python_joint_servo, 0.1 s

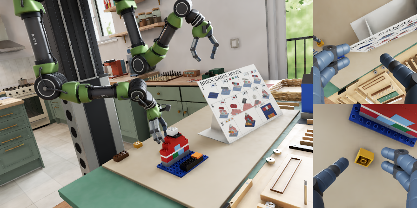R joints -43 -8 92 27 -62 97, 357 52 80, 31 -5 -95, 37 -91 17, 49, tips 0 -34 145, 12 33 147, -12 33 147. L joints 9 1 135 -23 -101 -155, 439 320 376, 0 0 -100, 69 72 0, 46, tips 0 32 146, 12 -30 146, -12 -31 147. Torso joints 813. Base. Camera 1008 -573 467, -70 67 -25, 71 68 -17
right.servo_j([-0.759, -0.145, 1.608, 0.464, -1.083, 1.687])
right.gripper.move(0.049)
right.move_thumb(0.000, -0.034, 0.145)
right.move_index(0.012, 0.033, 0.147)
right.move_middle(-0.012, 0.033, 0.147)
left.servo_j([0.153, 0.022, 2.348, -0.408, -1.765, -2.697])
left.gripper.move(0.046)
left.move_thumb(0.000, 0.032, 0.146)
left.move_index(0.012, -0.030, 0.146)
left.move_middle(-0.012, -0.031, 0.147)
torso.move(0.813)
base.move(0.000, 0.000, 0.000)

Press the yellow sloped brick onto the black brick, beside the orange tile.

right.servo_j([-0.755, -0.194, 1.633, 0.448, -0.873, 1.982])
right.gripper.move(0.050)
right.move_thumb(0.000, -0.033, 0.145)
right.move_middle(-0.012, 0.032, 0.146)
